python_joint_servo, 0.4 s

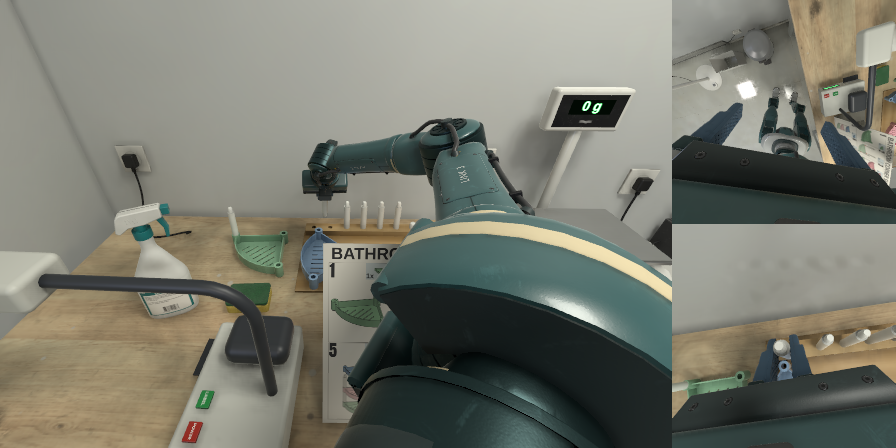R joints 97 74 -119 65 -116 46 65, 502 -709 142, 37 -53 -77, -82 -57 -1, 17. L joints 152 19 -121 79 -34 100 -132, 403 106 516, 0 0 -100, 0 -100 0, 110. Torso joints 502. Base. Head -58 34. Camera 75 -76 568, 43 -70 -57, -85 -52 0
right.servo_j([1.689, 1.295, -2.082, 1.134, -2.028, 0.795, 1.132])
right.gripper.move(0.017)
left.servo_j([2.661, 0.335, -2.117, 1.376, -0.588, 1.742, -2.310])
left.gripper.move(0.110)
torso.move(0.502)
base.move(0.000, 0.000, 0.000)
head.move(-1.020, 0.601)

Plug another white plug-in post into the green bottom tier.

right.servo_j([1.688, 1.203, -2.047, 1.244, -2.127, 0.913, 1.304])
right.gripper.move(0.000)
left.servo_j([2.661, 0.336, -2.117, 1.377, -0.588, 1.742, -2.310])
head.move(-1.018, 0.601)
